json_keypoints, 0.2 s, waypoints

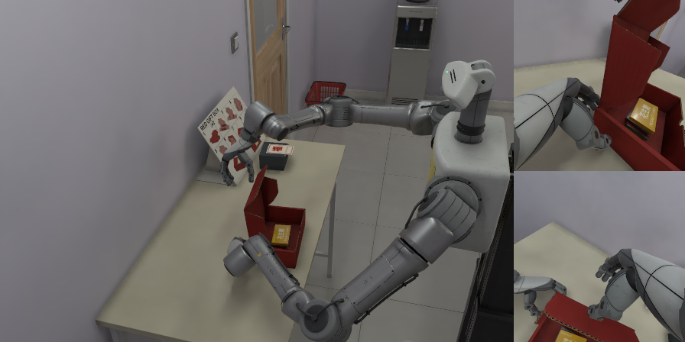R 717 -15 1134, -22 15 -96, 97 11 -21, 59, tips 12 13 134, 25 88 136, 6 89 135, -11 89 131. L 646 69 908, -32 -64 -70, -89 45 0, 61, tips 12 -12 134, 24 -89 135, 7 -90 135, -11 -90 131. Base. Camera 163 1231 2064, 31 -78 -55, -94 -34 -5
{"right": {"points": [743.7, -32.9, 1249.8, 678.7, -19.3, 1142.3, 755.5, -10.6, 1126.0], "thumb": [12.5, 13.4, 134.2], "index": [24.8, 88.5, 135.6], "middle": [6.4, 88.8, 135.4], "ring": [-11.2, 89.0, 131.3]}, "left": {"points": [684.3, 144.8, 992.4, 609.9, 86.7, 907.9, 682.6, 50.4, 908.0], "thumb": [12.2, -11.9, 134.0], "index": [24.4, -89.0, 135.2], "middle": [6.5, -89.7, 135.1], "ring": [-11.1, -90.2, 131.3]}, "base": [0.0, 0.0, 0.000]}

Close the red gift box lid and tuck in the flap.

{"right": {"points": [743.9, -33.9, 1249.7, 678.8, -20.2, 1142.3, 755.9, -11.6, 1125.9], "thumb": [12.2, 13.3, 134.2], "index": [24.8, 88.6, 135.6], "middle": [6.3, 89.0, 135.5], "ring": [-11.1, 89.1, 131.3]}, "left": {"points": [683.8, 142.8, 992.2, 609.3, 84.8, 907.7, 682.1, 48.4, 907.8], "thumb": [12.0, -11.6, 134.0], "index": [24.5, -88.4, 135.3], "middle": [6.6, -90.2, 135.0], "ring": [-11.1, -89.8, 131.4]}, "base": [-0.1, 0.0, 0.000]}
